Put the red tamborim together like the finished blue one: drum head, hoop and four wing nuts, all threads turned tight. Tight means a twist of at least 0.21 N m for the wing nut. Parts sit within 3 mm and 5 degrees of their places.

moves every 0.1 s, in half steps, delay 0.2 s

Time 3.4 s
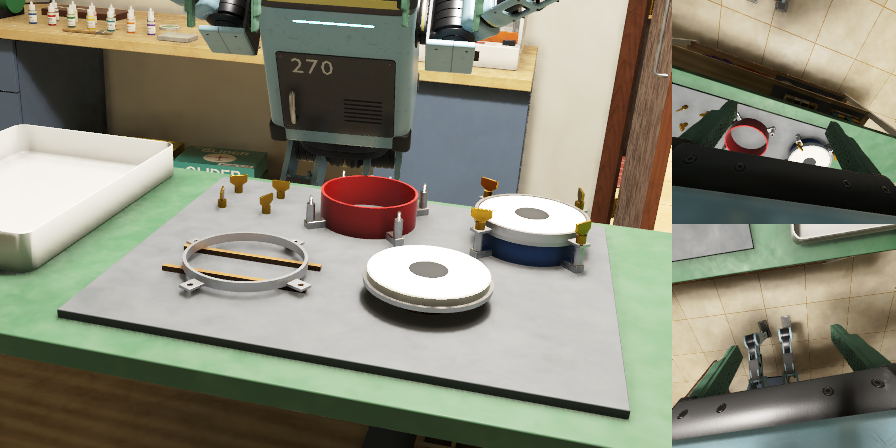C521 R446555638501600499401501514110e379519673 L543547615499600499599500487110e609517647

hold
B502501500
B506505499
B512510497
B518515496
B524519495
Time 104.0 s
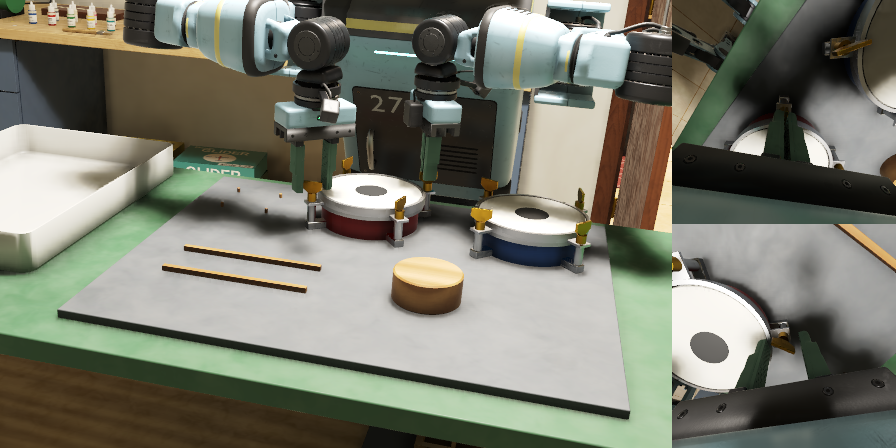C521 R494599544500600500423500436028e427544584 L538598565499600500503500400002e609547534

R500500500500496500500
R500500500
L501502502502500499500
hold
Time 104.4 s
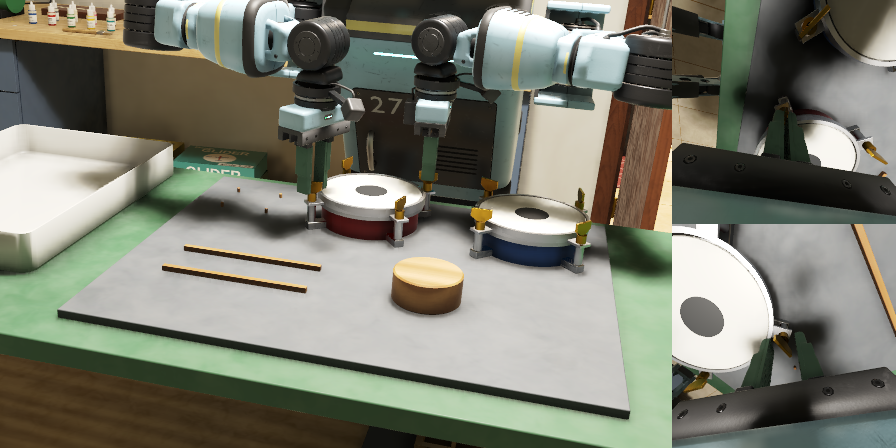C521 R494599544500600500439500421028e427544584 L538598565500600500482500402002e609546534

hold
L500500500500500500500
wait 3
R501500502500500500472 L500500500500498500540
R501500502500502500500 L501502502500498500540
L501502502500498500540
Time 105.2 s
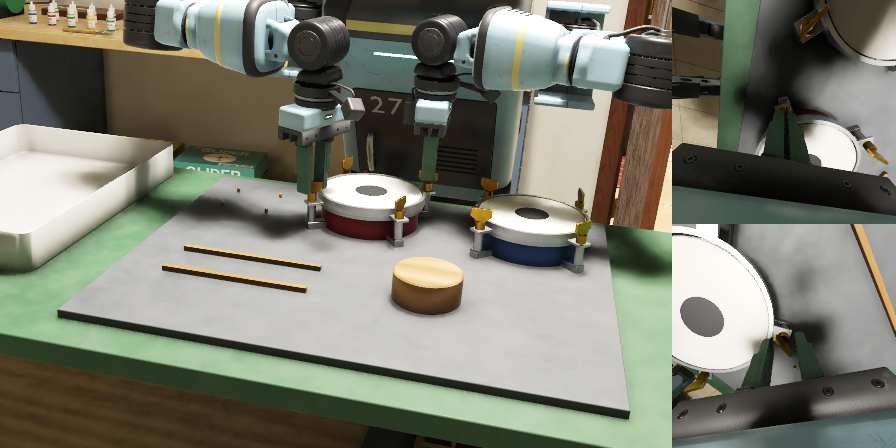C521 R494599544500600500439500421028e427544584 L538598565500600500482500402002e609546534

R500500500500508500500 L500500500500492500527
R500500500500546500500 L499500498500452500500
R500500500500590500500 L500500500499410498500
R500500500498610501500e498488501 L500500500499390498500e498484501
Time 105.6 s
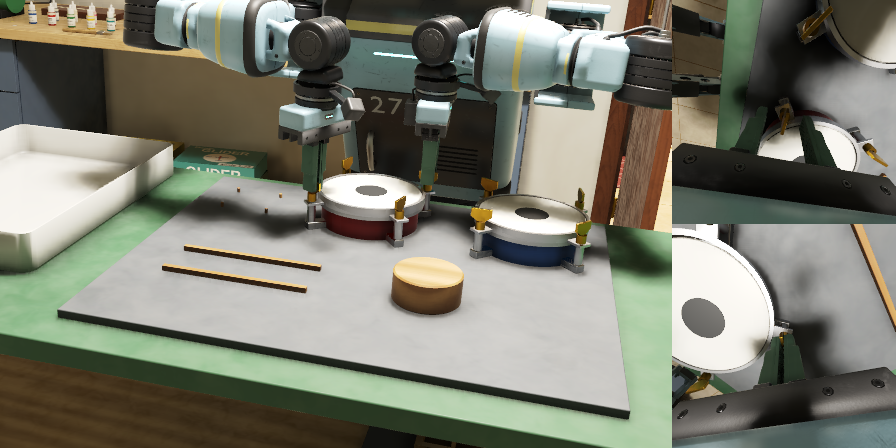C521 R494599545500600500433500425003e427544584 L538599565500600500489500401046e609546534

R500500500498614501500 L500498500500388500500
R501500502498616501500 L500498500500386500500e501484502
R501500502498618501500 L500500500500382500500
R501500502498618501500e500488503 L500500500498380501500e501480504
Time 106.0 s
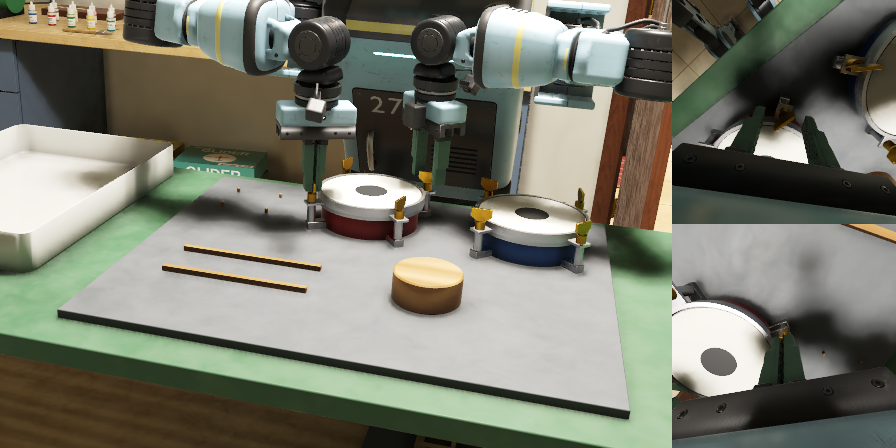C521 R494599545500600500400500497003e427542584 L538598565500600500564500424046e609543534

R501500502498618501500 L503500500497380500500
R501500502498620501500 L500500500499382498500
R503500500498620501500e501484502 L500500500500382500500e501482504
R503500500498618501500 L500500500500380500500
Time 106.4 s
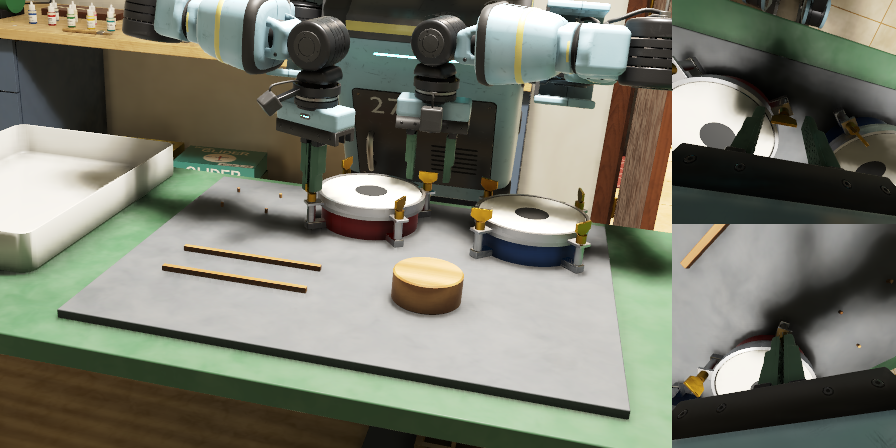C521 R494599545500600501435500576003e427540584 L538598565500600500600500503046e609539535

R503500500498618501500 L501500502498380501500
R501500502498620501500e504484502 L500500500497382500500e498480504
R501500502500620503500 L500500500500382500500e501472507
R503500500500620503500 L500500500500382500500
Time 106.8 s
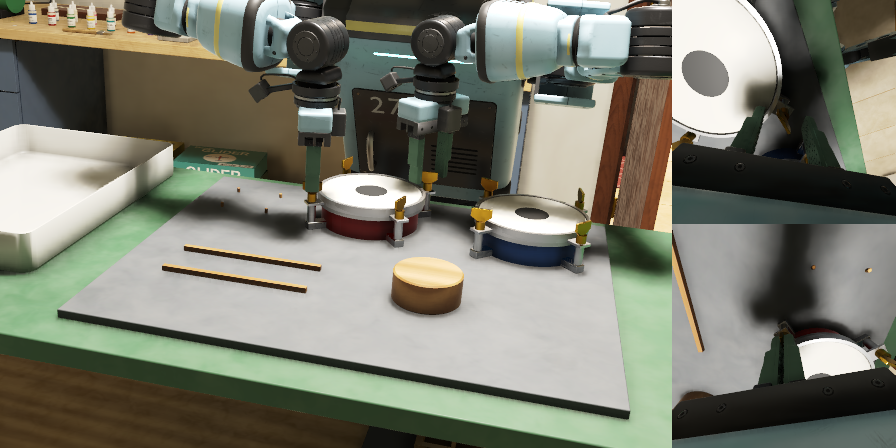C521 R494599545500600500519500598003e427537585 L538599565500600500560500580046e609535536

R502500499500620500500 L502500499500380500500
R500500500500618500500e504484502 L500498500497380500500
R500500500498618501500 L500500500497382500500
R500500500498620501500 L500500500500382500500e498474510
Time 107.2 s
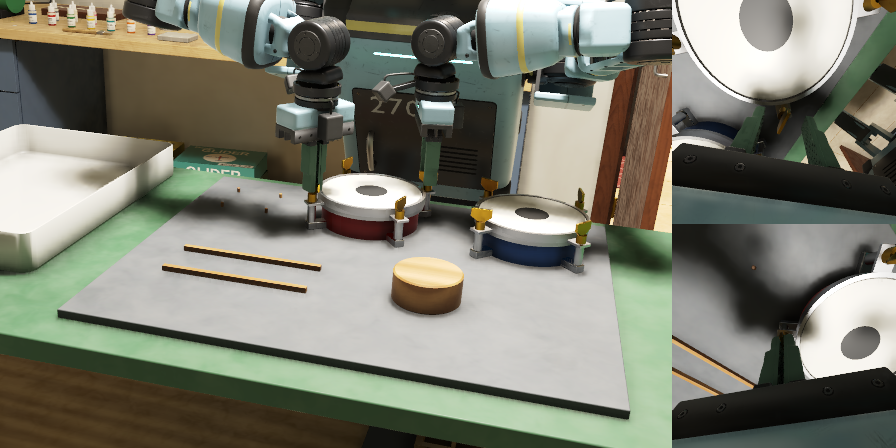C521 R494599545500600500589500547003e428534585 L538599565500600500476500597046e609530537

R500500500498620501500e508482501 L500500500500380500500
R500500500498620501500 L500498500499380498500
R500500500498620501500 L500500500499382498500
R500500500498620501500e507478502 L500500500500382500500e497472513
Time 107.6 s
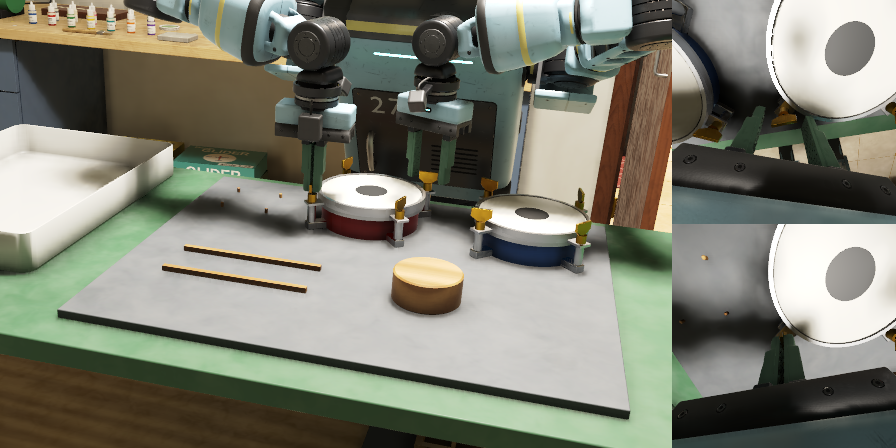C521 R494599545500600500592500460003e429531586 L538598565500600500409500542046e608524539

R500500500500618503500 L500500500498382501481
R498500501500618503500 L500500500497382500500
R498500501500616503500e510478502 L500500500499384498500
R498500501500580503500 L500498500500420500500
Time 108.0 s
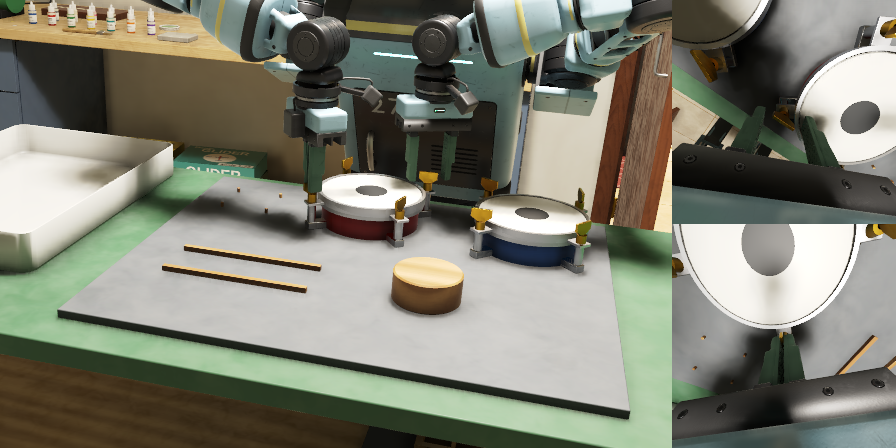C521 R494599545500600500526500404003e430527586 L538599565500600500410500456032e607518542

R500500500501532502500 L500500500500468500500
R500500500501506502500
L500500500
R500500500500500500540 L500500500500500500472
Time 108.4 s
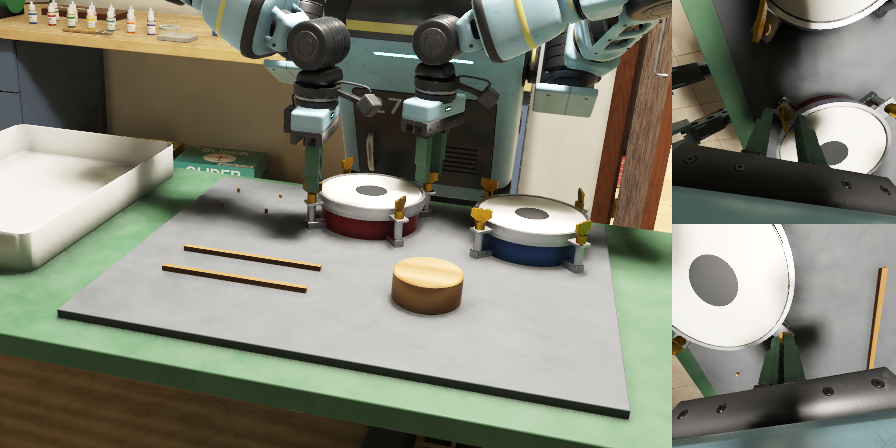C521 R494599545500600500480500402003e431525586 L538599565500600500440500420027e606516543

R500500500500500500540
R500500500501498502540 L500500500500502500500
R500500500501498502529
R500500500500496500500 L502500499500504500500
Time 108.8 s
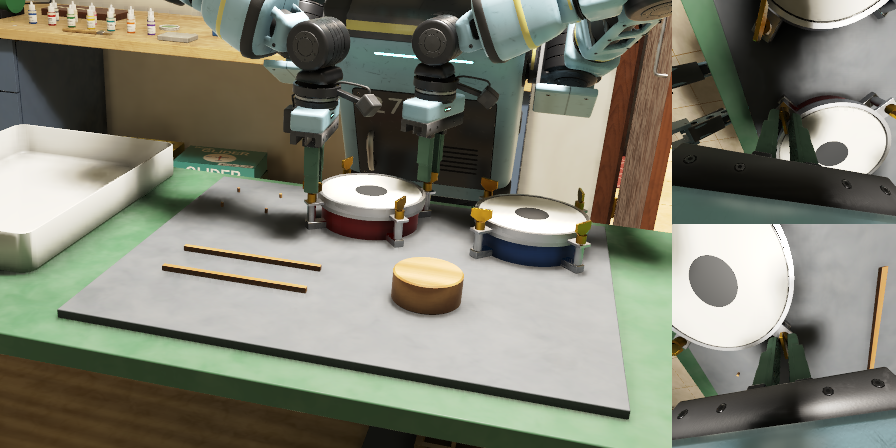C521 R494599545500600500480500402026e431525586 L538599565500600500440500420003e606516543

R500500500500460500500 L502500499501540502500
R500500500500414500500 L500500500501588502500e510520490
R500502500500388500500 L500500500500612500500
R500500500502382499500e493516498 L500500500502618499500
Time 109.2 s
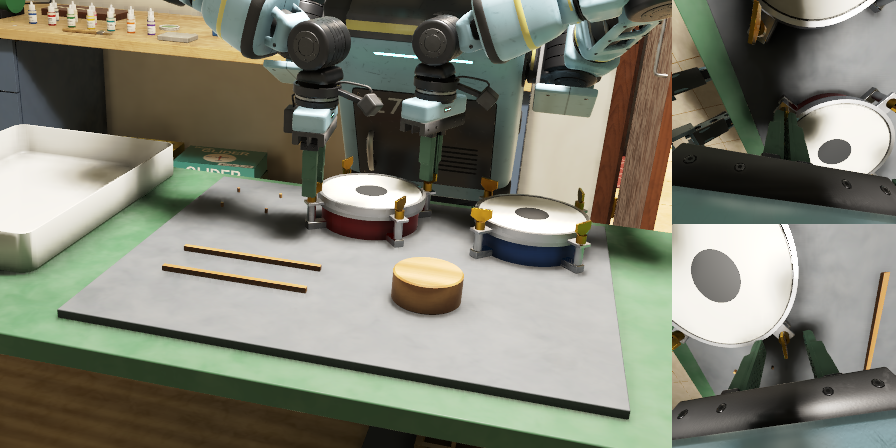C521 R494599545500600500502500400047e431526586 L538599565500600500424500435002e607518542

R500500500502382499500 L500500500502620499500
R499500498500382500500 L500500500501620502500e505526491
R500502500500380500500 L500500500503620500500
R500500500502380499500e494512499 L500500500502620499500
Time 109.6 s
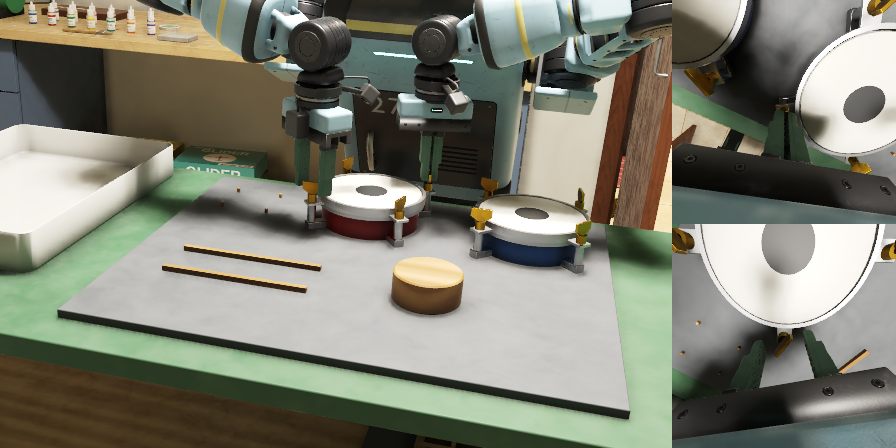C521 R494599545500600500578500437047e429531585 L538599565500600500402500518002e608524539

R500500500502382499500 L498500501502618499500
R500500500502382499481 L498500501503618500500e501526492
R500500500502380499500 L500500500503620500500
R499500498500384500500e496512498 L500500500502616499500e501518494
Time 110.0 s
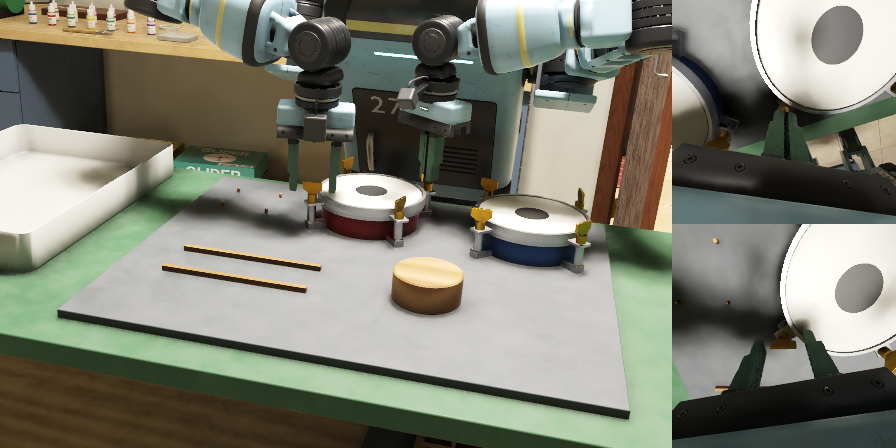C521 R494599545500600500598500522047e428534585 L538599565500600500452500588002e609530537

R500500500500422500500 L500500500500580500500
R500500500500468500500 L500500500500532500500
hold
hold
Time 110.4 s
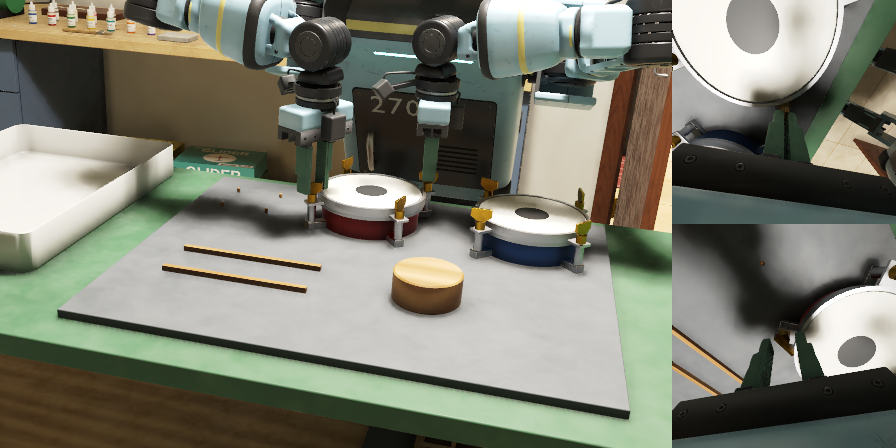C521 R494599545499600500562500579028e428536584 L538599565500600500519500598002e609533536

R498500501500502500472
R498500504 L500500500500502500500
hold
L500500500500508500500
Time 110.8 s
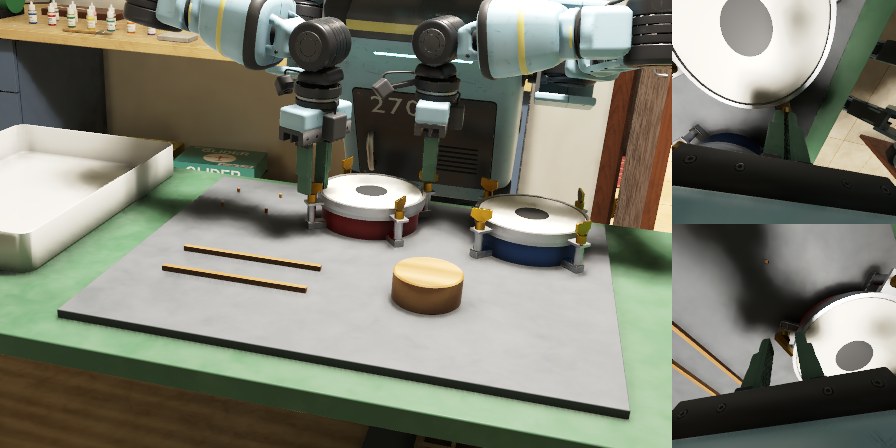C521 R494599545499600500561500579020e428536585 L538599565500600500519500598002e609533536

L500500500500544500500
L500500500502584499500
L500500500502602499500e499516496
R500500500500506500500 L500500500500606500500
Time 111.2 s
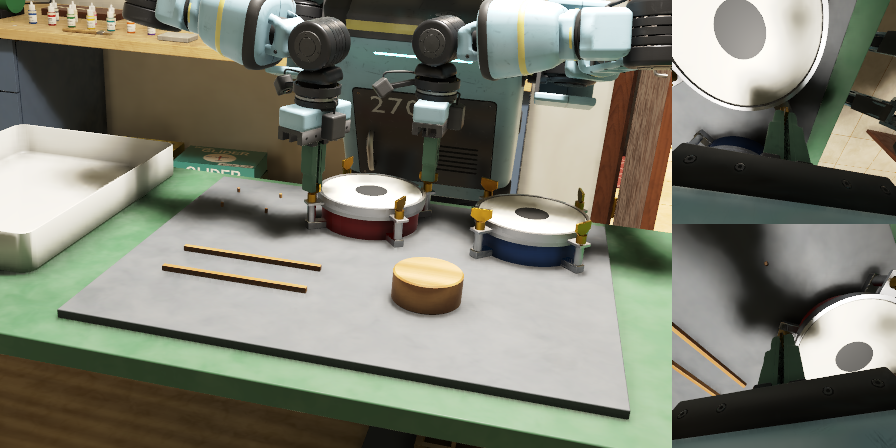C521 R494599545499600500562500579003e428536585 L538599565500600500542500591002e609535536

R500500500500538500500 L500500500501606502500e499514498
R500500500500572500500 L500502500503606500500
R500500500500588500500 L498502501502606499500
R500500500498590501500e503484503 L500502500503606500500e500516497
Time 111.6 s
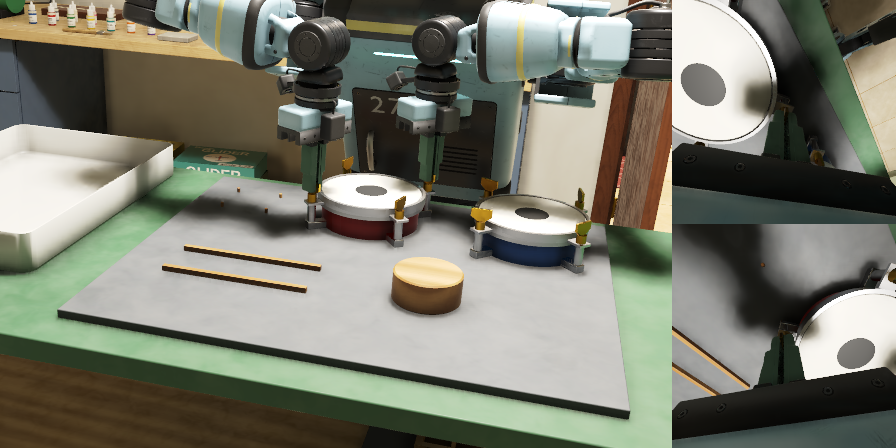C521 R494599545499600500576500565003e428535585 L538599565500600499594500534002e609538535

R500502500498590501500 L500502500503608500500
R500502500498588501500 L500502500502604499500
R499502498498578501500 L501502502502586499500
R499502498498564501500e504486502 L501502502502566499500e499506498
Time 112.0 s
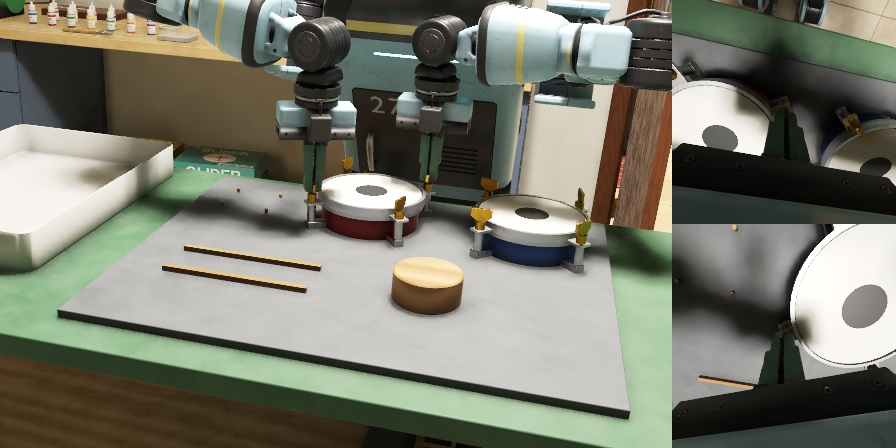C521 R494599545500600501600500504003e428533585 L538599565499600500590500456002e609542534

R499502498498550501500 L501502502502552499500
R499502498498538501500 L501502502502540499500
R499502498498524501500 L501502502502522499500
L501502502502510499500
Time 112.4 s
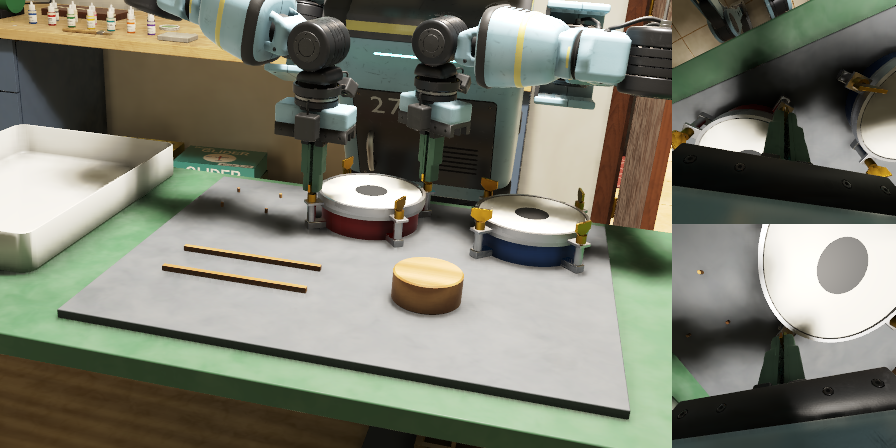C521 R494599545500600500592500462003e429531586 L538599565499600500561500421003e609543534

hold
hold
R499502498498502501521 L500502503502502499521
hold
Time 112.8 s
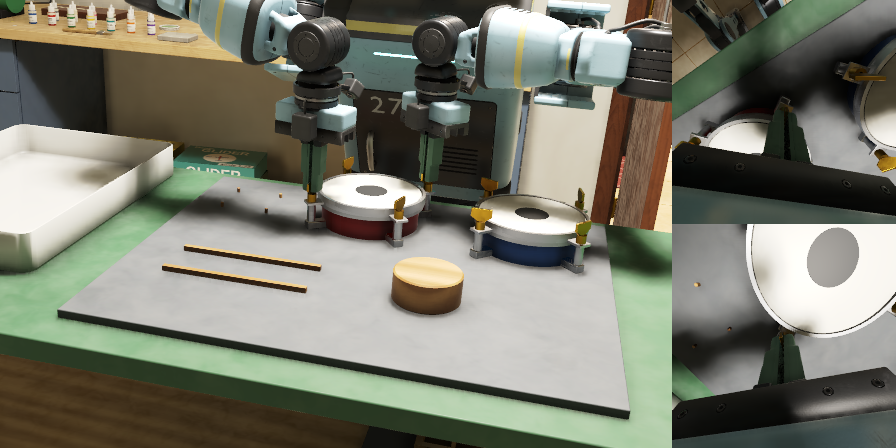C521 R494599545500600500590500456003e429531586 L538599565499600500556500417003e609544534

hold
L500500500
R500496500 L500496500
R500474500 L502474499
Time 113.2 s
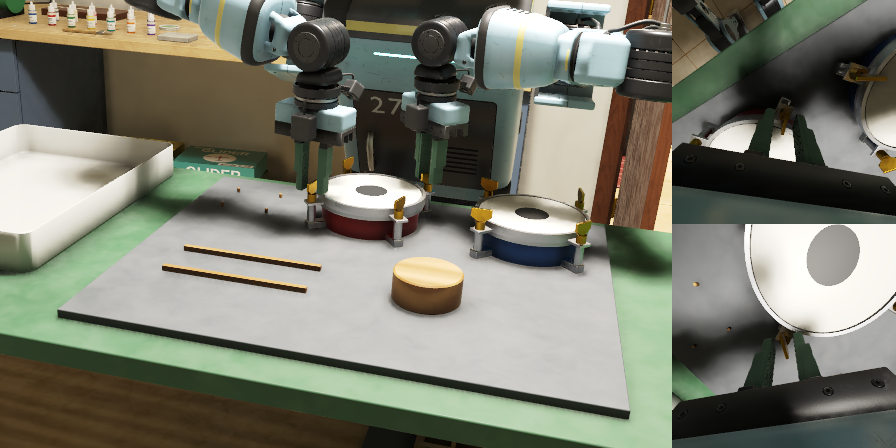C521 R494600545500600500589500455024e429531586 L538599565500600500556500417024e609544534

R494448502500500500508 L505448496500500500508
R471430508 L527430483
R444428517502500499520 L554428468500500500516e566464518
R424442521 L575444459e591476523
